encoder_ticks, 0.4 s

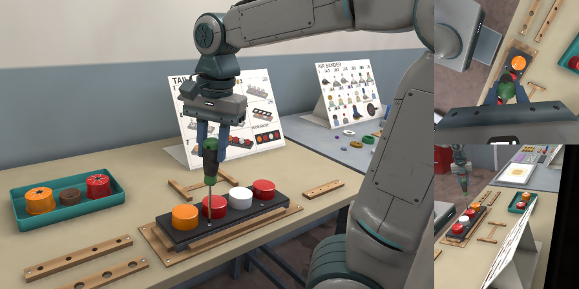R joints -33 -12 -21 117 -5 73 -107, 371 38 1075, 1 0 -100, 87 50 1, 31. Torso joints 430. Base. Camera -117 388 1351, 74 -55 -40, -57 -82 6
1677,1912,1806,3384,1992,2882,830,31,430,0,0,2048

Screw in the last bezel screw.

1656,1917,1786,3397,1990,2868,641,21,430,0,0,2048
